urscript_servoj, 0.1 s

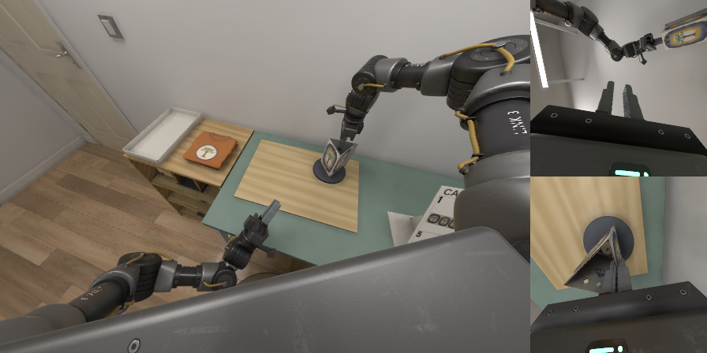R joints 101 41 -126 74 -65 16 64, 588 -442 160, 0 0 -100, 86 -51 0, 1. L joints 30 11 -112 89 68 22 -89, 361 -102 181, 45 -71 55, 72 -8 -69, 18. Torso joints 782. Base. Camera 121 -16 687, 57 -12 -81, -21 -98 0
servoj([1.7699, 0.7226, -2.1918, 1.2837, -1.1359, 0.2770, 1.1115]) # right
rq_move(253) # right
servoj([0.5304, 0.1891, -1.9511, 1.5536, 1.1837, 0.3921, -1.5528]) # left
rq_move(214) # left
set_torso([0.782])
set_base([0.000, 0.000, 0.0000])

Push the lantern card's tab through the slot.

servoj([1.7505, 0.7213, -2.1895, 1.2765, -1.1208, 0.2691, 1.1104]) # right
rq_move(254) # right
servoj([0.5302, 0.1885, -1.9503, 1.5515, 1.1833, 0.3925, -1.5516]) # left
